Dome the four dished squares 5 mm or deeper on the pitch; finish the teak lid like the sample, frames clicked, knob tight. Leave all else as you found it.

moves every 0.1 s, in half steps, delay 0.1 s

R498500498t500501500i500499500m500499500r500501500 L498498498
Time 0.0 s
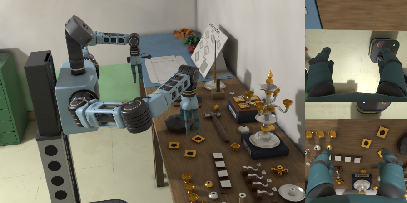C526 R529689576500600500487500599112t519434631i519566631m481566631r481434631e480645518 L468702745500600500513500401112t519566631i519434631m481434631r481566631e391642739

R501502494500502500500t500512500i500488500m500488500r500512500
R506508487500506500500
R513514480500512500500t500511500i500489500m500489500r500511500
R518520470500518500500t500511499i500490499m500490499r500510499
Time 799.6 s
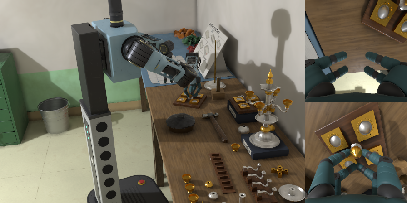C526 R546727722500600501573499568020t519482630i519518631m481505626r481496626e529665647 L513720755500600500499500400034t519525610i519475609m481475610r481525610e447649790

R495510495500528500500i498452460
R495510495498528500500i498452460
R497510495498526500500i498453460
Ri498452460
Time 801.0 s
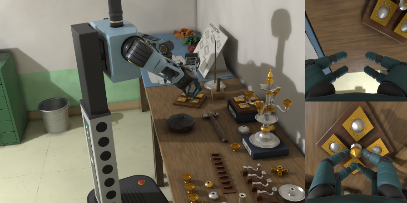C526 R545727722500600501590500543019t519482630i519517630m481505626r481496626e528667647 L513720755500600500499500400034t519525610i519475609m481475610r481525610e447649790

Ri498453460
Ri498453460
Ri498453460
R498510498498504500500i498453460
Ri498453460
Ri498453460
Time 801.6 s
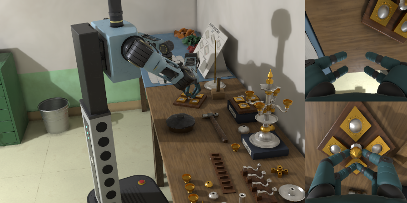C526 R544727721500600501594500535019t518482630i519518630m481505626r481496626e528667646 L513720755500600500499500400034t519525610i519475609m481475610r481525610e447649790

R498512498498506498500i498453460
R496510497498514498500i498453460
R497510495498516500500i498453460
R497510495498514500500i498453460
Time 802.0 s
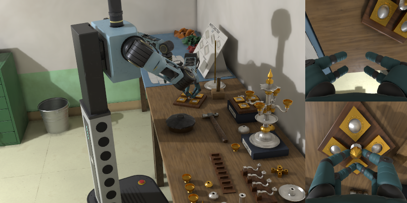C526 R544727721500600501595499532019t518482630i519518630m481505626r481496626e527668646 L513720755500600500499500400034t519525610i519475609m481475610r481525610e447649790

Ri498453460
R498510498i498453460
Ri498453460
Ri498453460
Rt501528486i498458470m500472479r500527479
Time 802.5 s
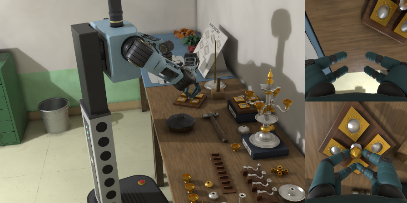C526 R544727721500600501596499528019t518482630i519518630m481505626r481496626e527668646 L513720755500600500499500400034t519525610i519475609m481475610r481525610e447649790

R498506498t500511496i499481492m500488493r500511493
R498500498t500499500i500501500m500501500r500499500
Rt500497500i500503500m500503500r500497500
Rt500496500i500505500m500505500r500496500
Rt501491500i500509500m500515502r500485503
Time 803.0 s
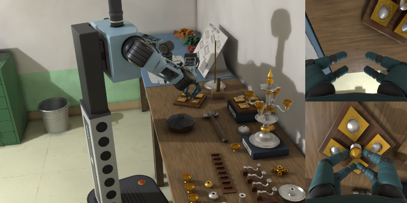C526 R544727721500600501596500527025t518479630i519520631m481508627r481493626e527668646 L513720755500600500499500400034t519525610i519475609m481475610r481525610e447649790

Rt501490500m500516503r500483504
Rt501496501i500505501m500515504r500484504
Rt500500501r500490503
Rm500506501r500494501
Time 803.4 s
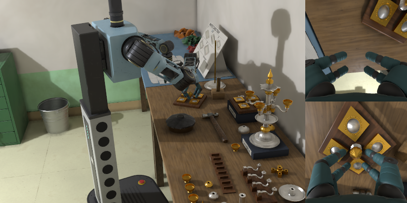C526 R544727721500600501596500527041t519471631i519528631m481524630r481477630e527668646 L513720755500600500499500400034t519525610i519475609m481475610r481525610e447649790

Rm500503501
Rr500498500
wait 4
R500502498
hold
